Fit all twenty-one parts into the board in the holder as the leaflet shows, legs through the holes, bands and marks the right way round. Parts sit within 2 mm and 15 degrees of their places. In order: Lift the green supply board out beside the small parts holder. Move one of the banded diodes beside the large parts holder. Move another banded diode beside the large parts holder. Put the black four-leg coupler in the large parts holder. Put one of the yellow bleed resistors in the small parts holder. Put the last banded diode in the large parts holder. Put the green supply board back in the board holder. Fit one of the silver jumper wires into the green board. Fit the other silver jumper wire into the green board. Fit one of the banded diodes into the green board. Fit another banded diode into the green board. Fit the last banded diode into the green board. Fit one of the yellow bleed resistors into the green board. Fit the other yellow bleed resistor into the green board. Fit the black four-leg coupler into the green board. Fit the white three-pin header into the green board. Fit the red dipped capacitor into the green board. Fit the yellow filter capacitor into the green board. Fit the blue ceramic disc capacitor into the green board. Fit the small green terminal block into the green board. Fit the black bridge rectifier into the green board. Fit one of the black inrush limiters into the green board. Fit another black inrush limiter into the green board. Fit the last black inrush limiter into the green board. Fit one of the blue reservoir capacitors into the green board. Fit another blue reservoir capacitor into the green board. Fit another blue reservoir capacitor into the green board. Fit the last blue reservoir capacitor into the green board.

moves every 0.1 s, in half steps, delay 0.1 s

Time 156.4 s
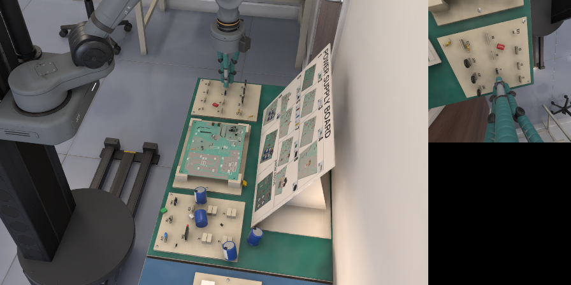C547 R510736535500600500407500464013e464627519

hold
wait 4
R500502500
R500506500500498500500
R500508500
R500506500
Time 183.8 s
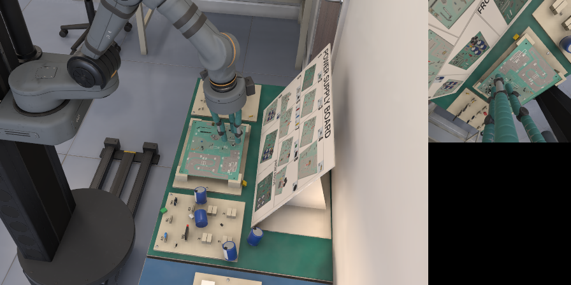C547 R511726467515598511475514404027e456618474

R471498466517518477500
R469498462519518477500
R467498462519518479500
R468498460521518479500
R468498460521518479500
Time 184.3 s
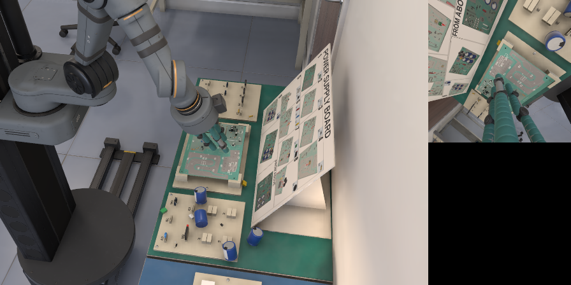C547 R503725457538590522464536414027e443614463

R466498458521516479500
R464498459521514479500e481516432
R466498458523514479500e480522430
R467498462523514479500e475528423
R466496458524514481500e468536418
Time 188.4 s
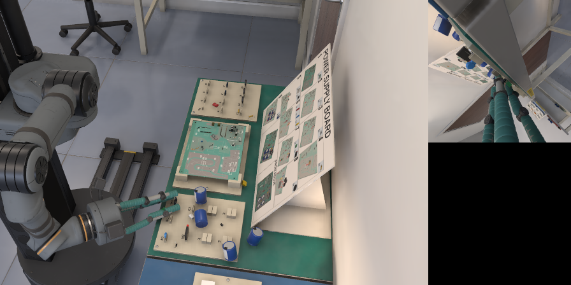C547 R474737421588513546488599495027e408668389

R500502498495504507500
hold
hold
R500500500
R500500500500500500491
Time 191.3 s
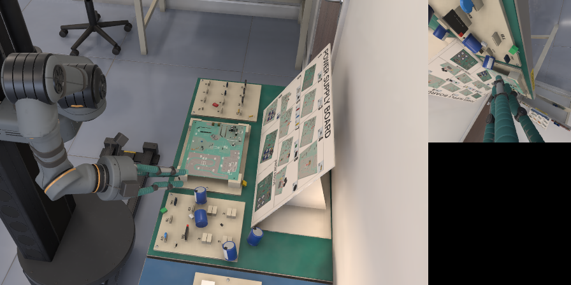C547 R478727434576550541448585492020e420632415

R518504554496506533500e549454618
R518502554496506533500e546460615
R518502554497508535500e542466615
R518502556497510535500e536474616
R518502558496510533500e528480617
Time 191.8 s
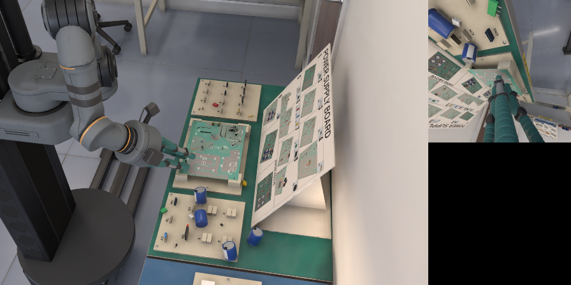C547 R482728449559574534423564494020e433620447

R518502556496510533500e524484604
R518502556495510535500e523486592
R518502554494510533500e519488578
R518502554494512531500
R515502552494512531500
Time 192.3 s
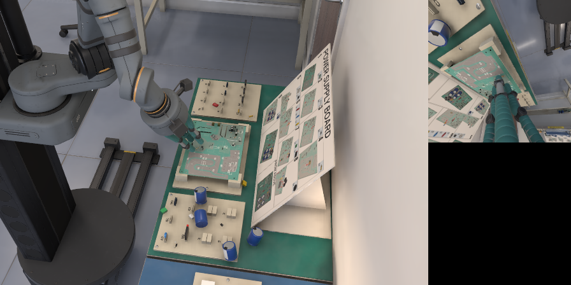C547 R487729464535590525407536499020e439615474

R515502548492512531500
R512500543492512529500
R511500539493512525500
R508502531493510523500
R505502524493510521500
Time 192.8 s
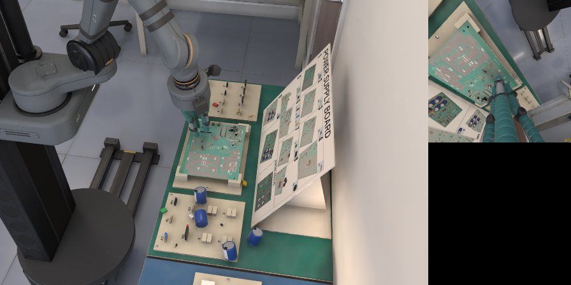C547 R490729477510598515401509507020e445616487

R504500518494508517500
R504500512496506515500
R501504508495506511500
R501508504497504506500
R498510502499502504500
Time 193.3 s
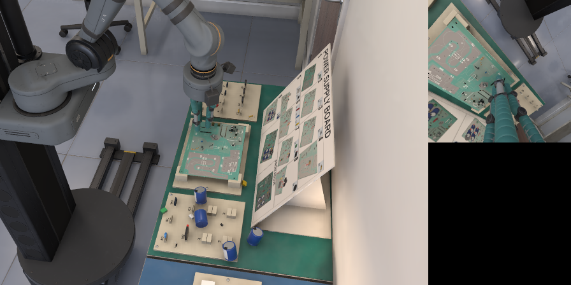C547 R491730482495600509401494514020e452618491

R500512498
hold
R500502500
hold
hold
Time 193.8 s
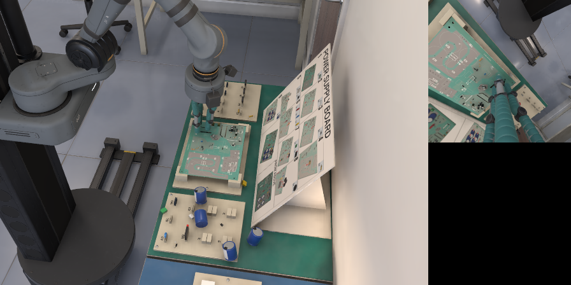C547 R491732482493599508401492515020e454620491

hold
R500502500
R502504502
R502506502
R500506500
hold
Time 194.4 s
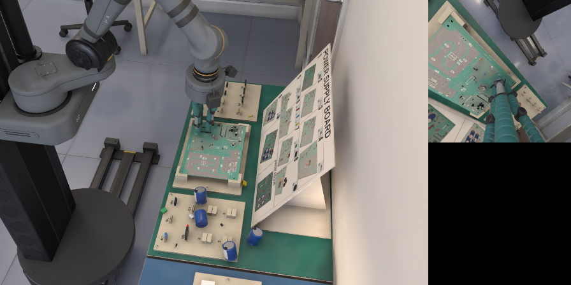C547 R491733482493599508401492514020e455620491

R500500500
hold
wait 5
R500502500498500498500
hold
R500502500
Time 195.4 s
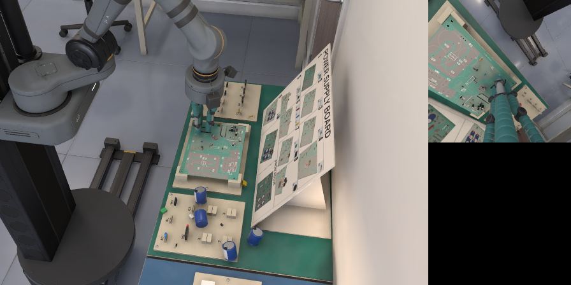C547 R491733482494600507401493515020e454620491

hold
R500504500
R500500500
hold
hold
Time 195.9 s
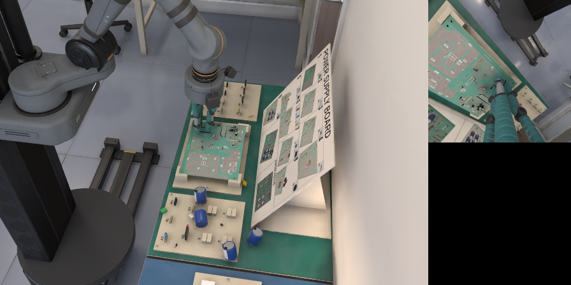C547 R491734482494600507401493515020e455620491

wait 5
R500500500500500502500
hold
R500502500
R500504500
hold
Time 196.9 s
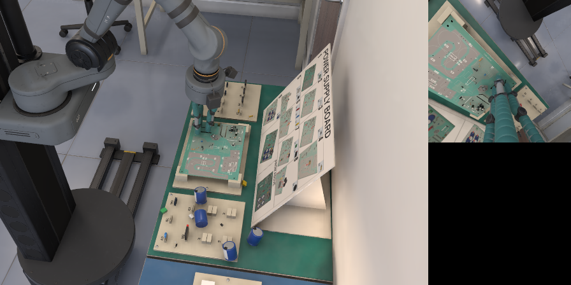C547 R491734482493600507401492515020e455620491

hold
hold
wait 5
R500500500500500498504
hold
hold
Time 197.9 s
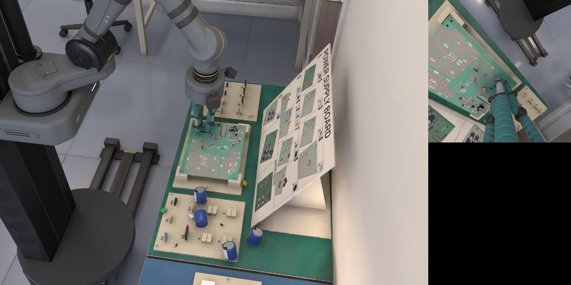C547 R491734482494600507401493515023e455620491

hold
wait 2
R500498500
R500496500
R500492500
R500490500
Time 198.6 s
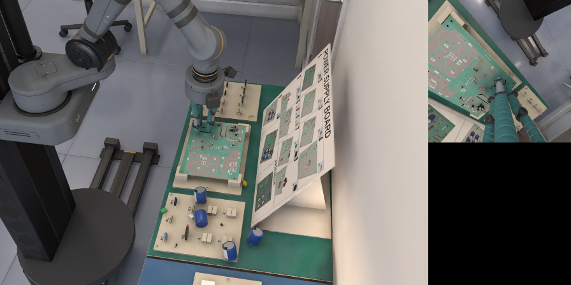C547 R491734482494600507401493515024e454620491

R500484500500498500500
R500480498500494500500
R499478492502488500500
R498478486502482500505
R497482476500476498500
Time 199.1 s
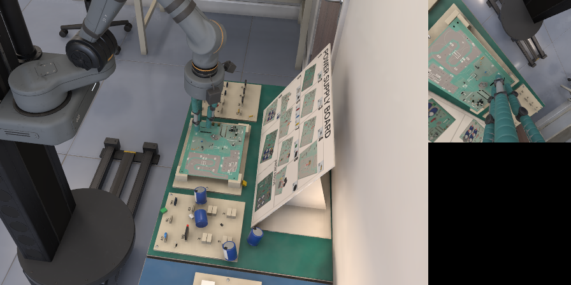C547 R491729481494600507401493510024e452618491

R495486466500470498500
R492492457502468498500
R493498447502466498500
R492500443502464498500
R492500441499464496500
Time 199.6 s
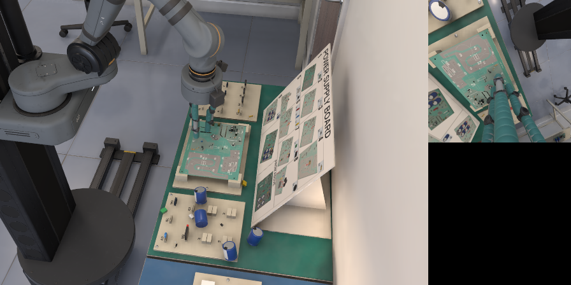C547 R490726471494600506402496481029e450617486

R490500439499464496500
R489500437500464498500
R491500435500464498500
R491500435500464498500
R489500435500464498500
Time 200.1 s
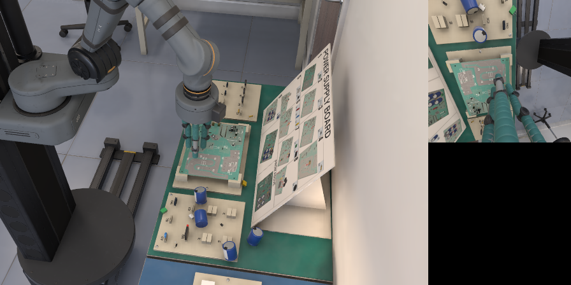C547 R488726454495600505414499449029e450617475

R489500433499464496500
R491500433499464496500
R491500433500464498500
R491500435500464498500
R489500433500464498500
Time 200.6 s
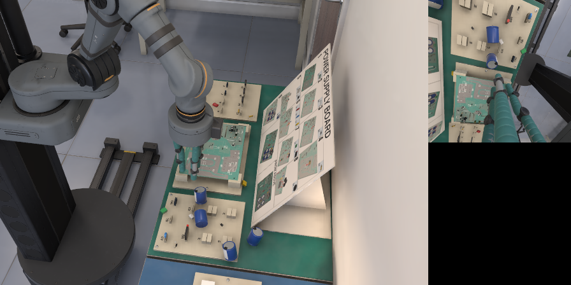C547 R486726435496600504437501423029e450618463

R489500435500464498500
R489500435500464498500
R491500435498464498500
R491500437498464498500
R490500439500464498500
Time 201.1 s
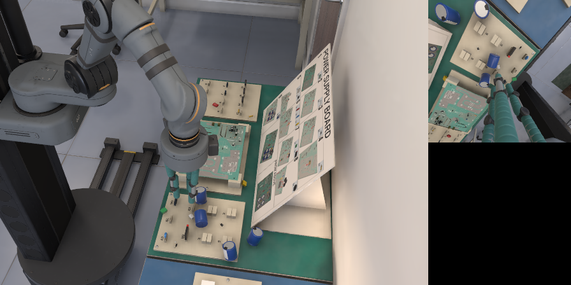C547 R483726417497600503467502406029e450620451

R490500439500464498500
R492500441500464498500
R493500447498464498500
R493504452498466498500
R495510460500470498500
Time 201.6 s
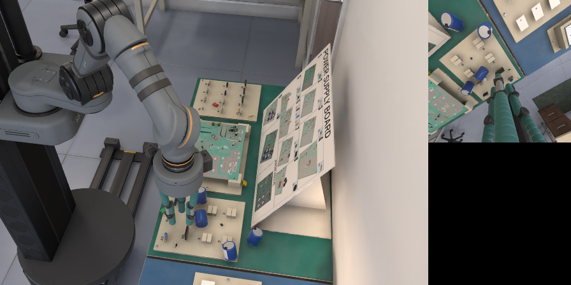C547 R481726401497600502502502400029e449623439

R494516469500472498500
R497522476498476498500
R498530488498482498500
R499536496500490498500
R500536498500496500500
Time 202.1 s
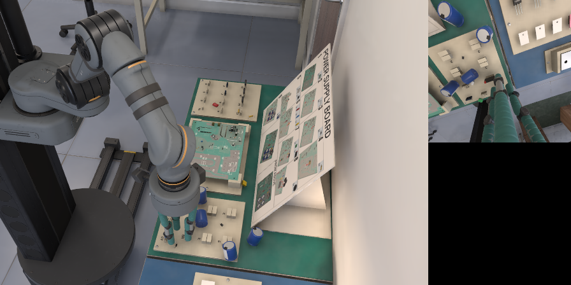C547 R480731393499600501526501403029e449627432

R498534500
R500526502
R500518500
hold
R500502500
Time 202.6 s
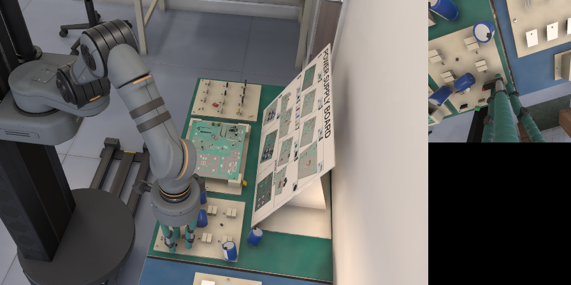C547 R480739393499600501528501404029e451630429

hold
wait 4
R500502500
R500504498498498498500
hold
hold
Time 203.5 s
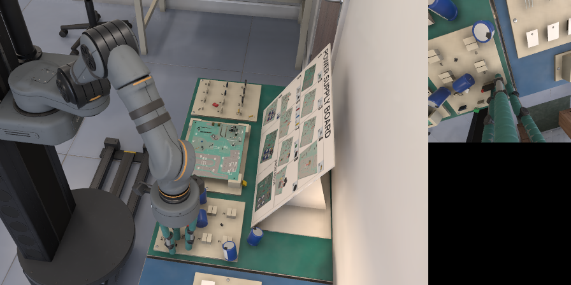C547 R480740393499600500529500404029e451630429

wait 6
R500502500
hold
hold
R500504500500500500490
hold
hold
hold
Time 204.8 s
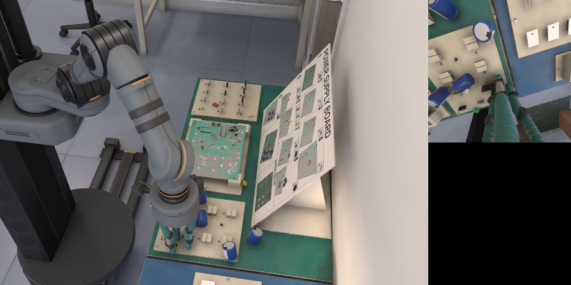C547 R480740393500600500529500404022e451630429

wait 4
R500500498
R500498498
R500496500
R500494500
R500494500
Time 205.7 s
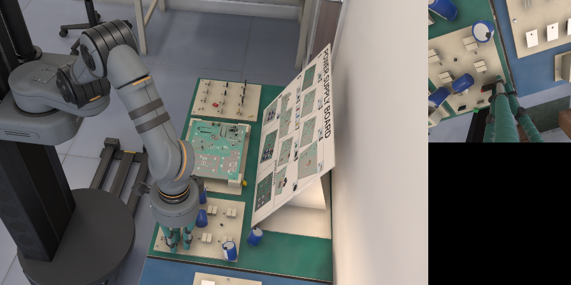C547 R480740392499600500529500404020e451630429

R500490500
R500482500
R500474500
R500470500500504500500
R500470500500510500500
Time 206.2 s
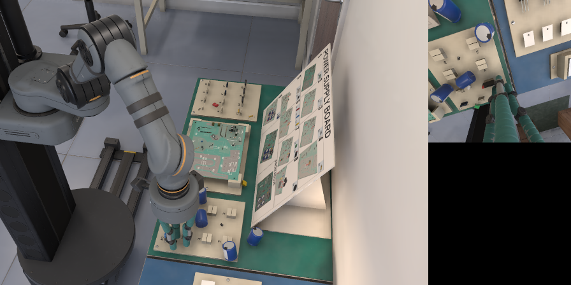C547 R480736393500600500529500404020e450628431

R500480500500518500500
R498490502502526500500
R499494504502530500500
R499494506500534500500
R497496508500536500500
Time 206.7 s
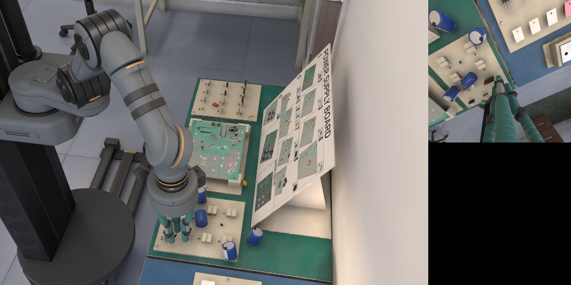C547 R480731393500600501510501400020e449626433

R495498509500534500500
R495498507500534500500
R497498508500536500500
R497498510500536500500
R495498509500534500500
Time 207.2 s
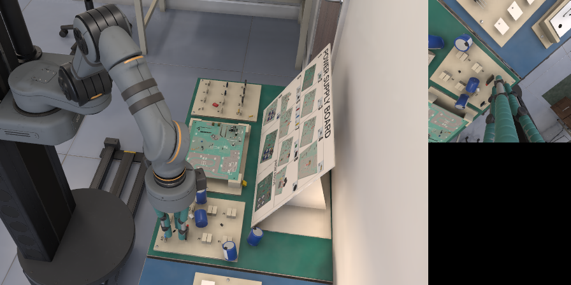C547 R479730395500600500476500403020e448625435

R495498509500534500500
R497500508500534502500
R497500508500534502500
R495500511500534500500
R495500511500536500500
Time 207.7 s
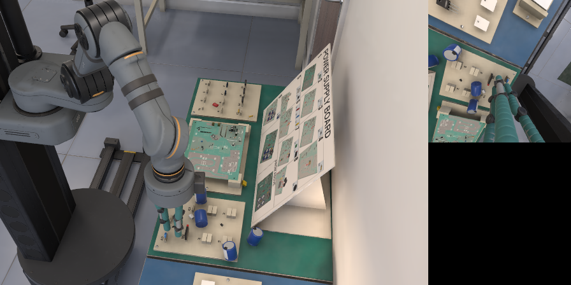C547 R478729398499600500445500416020e448624438

R495500509500536500500
R495500509500534500500
R495500509500534500500
R495500511500536500500
R497500510500534500500
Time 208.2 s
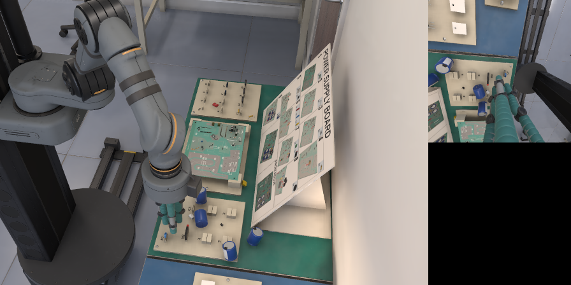C547 R476729400500600500420500440020e447624441

R495500509500534500500
R495500509500536500500
R495500509500536500500
R495502511500534500500e502504514
R497502510500534500500
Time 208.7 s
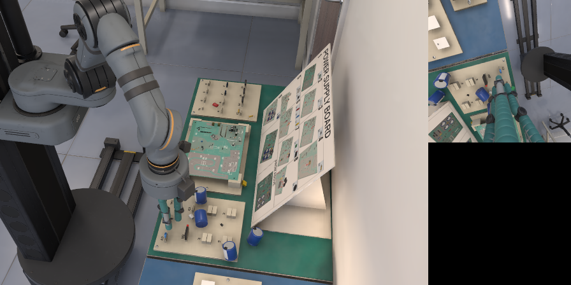C547 R475729403500600500404500470020e447623443

R497502510500534500500
R495502509500534500500
R495504507500536500500
R497504508500536500500
R497504508500534502500
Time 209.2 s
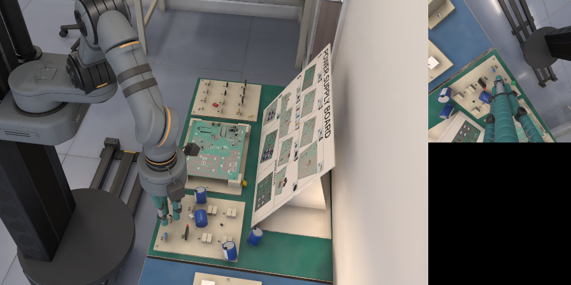C547 R474730405500600500400500504020e447623446

R495506509500534502500
R497506508500534500500
R497506506500532500500
R497508506500528500500
R499510504500526500500
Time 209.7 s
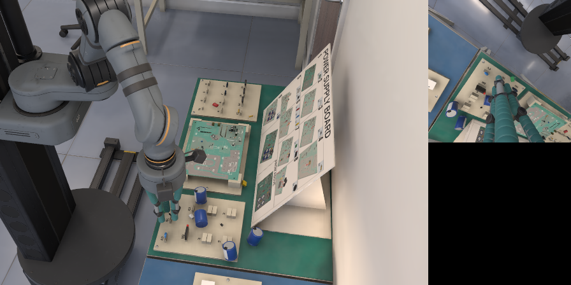C547 R473732408500600501407500536020e447624448

R499508504500524500500
R498508502500520500500
R498508502500516500500
hold
R500502500500502500500
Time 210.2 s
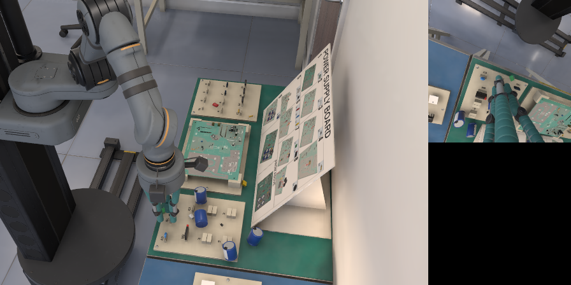C547 R472734409500600501417500555020e447624448

hold
hold
R500504500500504500500
R500510500500506500500
R500514500500504500500
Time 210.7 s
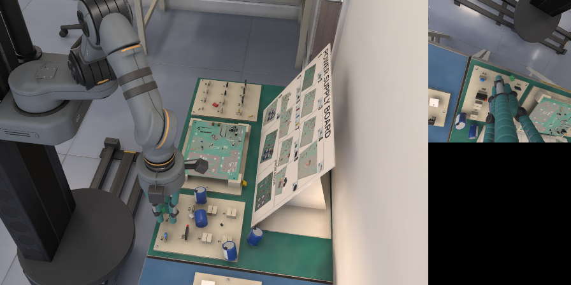C547 R472735409500600501418499558020e447625448

R500514500
hold
hold
R500502500
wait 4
R500502500500502500500
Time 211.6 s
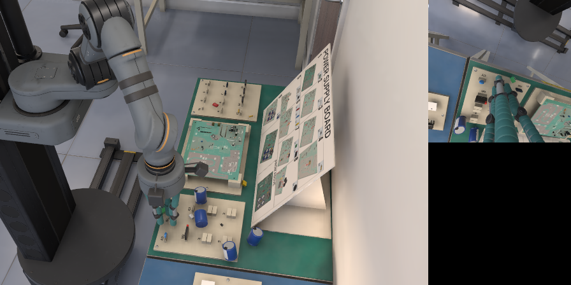C547 R472737409500600501419500558020e448626447

R500502498
R500500498498502500500
R500498498
hold
hold
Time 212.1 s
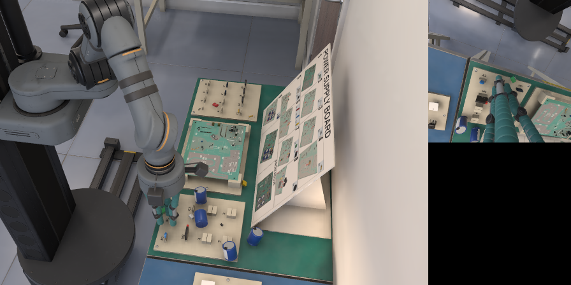C547 R472737408500600500420500560020e448626447

hold
hold
hold
hold
R500502500
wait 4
R500500500498500500505
hold
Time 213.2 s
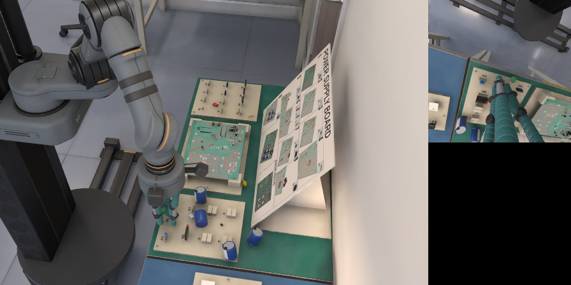C547 R472737408500600500420500560020e448626447

hold
hold
hold
hold
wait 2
R500498500
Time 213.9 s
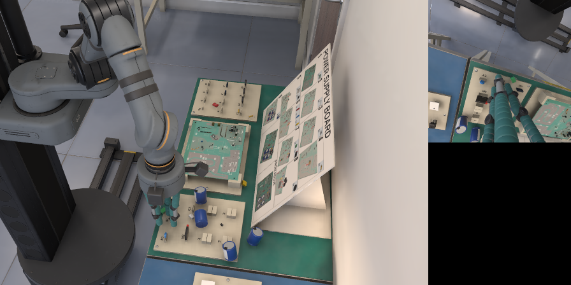C547 R472737408500600499420501560025e448625448

R500496500
R500492500
R500490500
R500486500502500500500
R500482500502498498500
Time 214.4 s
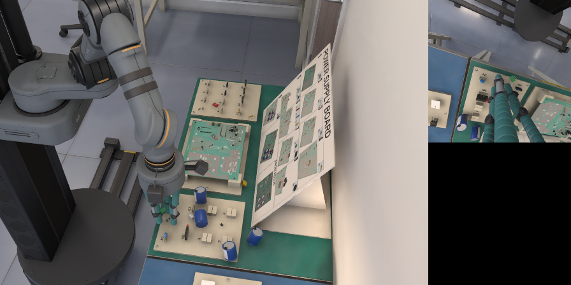C547 R472735409500600499420500559025e447625448

R502486498503494492500
R500490500504492487500
R500494500508488483500
R502494502509484479500
R500494500507482475500
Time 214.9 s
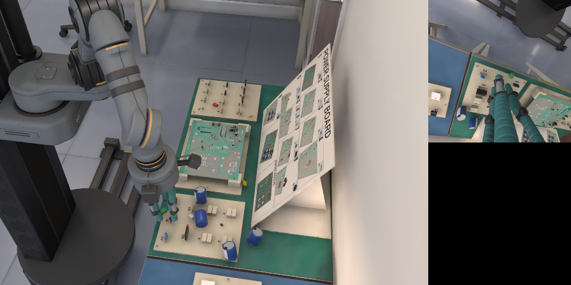C547 R472732409511599505415507553025e443623447

R500494500506480473500
R500494500506480471500
R500496500506482471500
R500496500506480469500
R500496500504480469500
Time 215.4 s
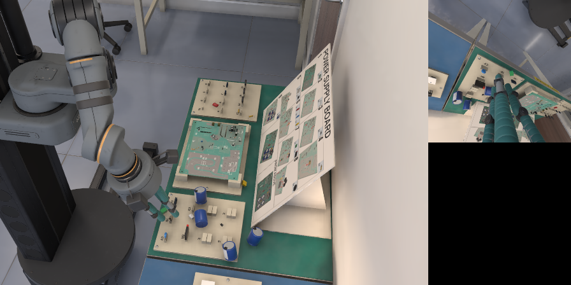C547 R473730409535593515412527539025e435622441

R500498500502482469500
R500498500502482469500
R500498500500482470500
R498498498500484468500
R498498500500484468500
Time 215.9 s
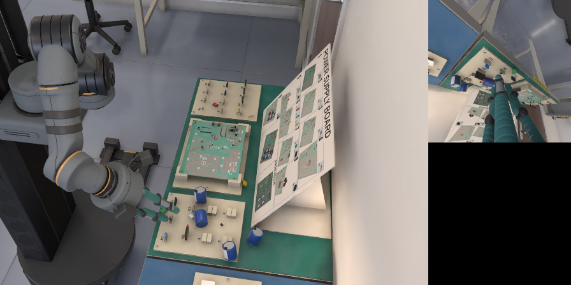C547 R473730409557579524418552525025e428626430

R498498500498484468500
R500498500498486468500
R500496500498488468500
R498498500495488466500
R498498498493488467500
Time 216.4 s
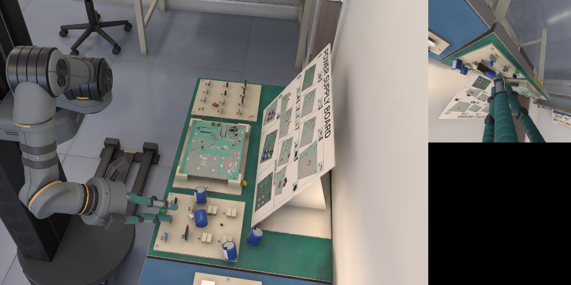C547 R472729408575559532435575514025e419634418

R498500498493490467500
R498502500495490466500
R498504500495492466500
R498506500494494469500
R498506500494494471500
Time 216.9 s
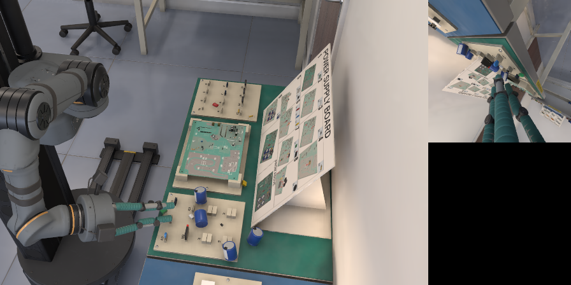C547 R472729408587534537462592505025e411648405

R498508500494494473500
R498510500494496475500
R500510500495498478500
R500512500495500480500
R500512500496500482500
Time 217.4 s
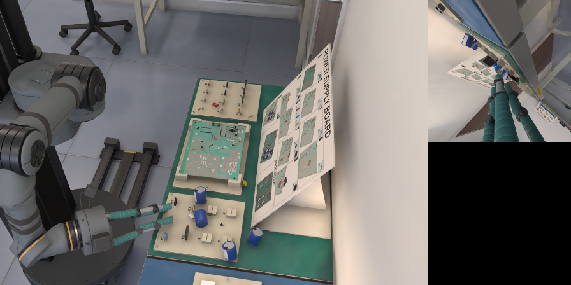C547 R471731408591514539485599500025e407663396

R500514500496500488500
R500516500499498492500
R500516500499500496500
R500514500
R500508500
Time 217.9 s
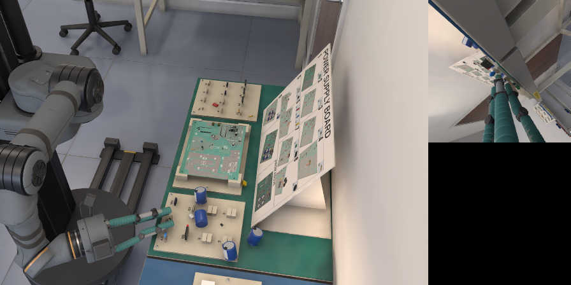C547 R471736408592506539495600498025e405673392

hold
hold
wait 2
R500502500
R500504500500498500500
R500504498
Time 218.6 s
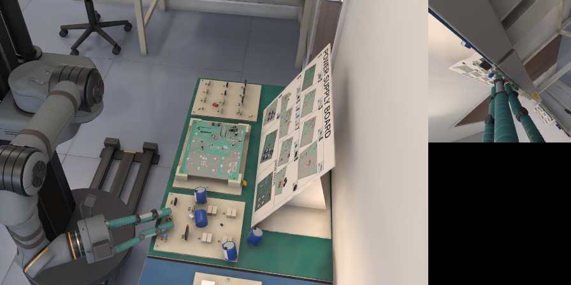C547 R471736408592506539494600498025e405674392

R500504498
R500504500
hold
hold
hold
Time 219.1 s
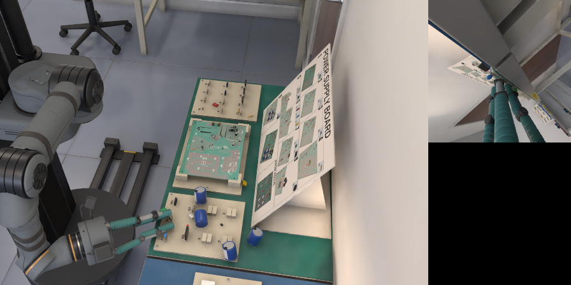C547 R471737408591506540494600498025e405675392

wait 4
R500500500502500498500
R500500500501500496500
hold
hold
hold
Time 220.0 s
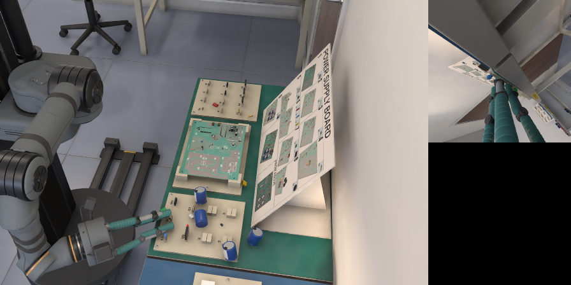C547 R471737408592504540496600499025e405676391

R500500500500500500493
hold
hold
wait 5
R500498500
R500496500
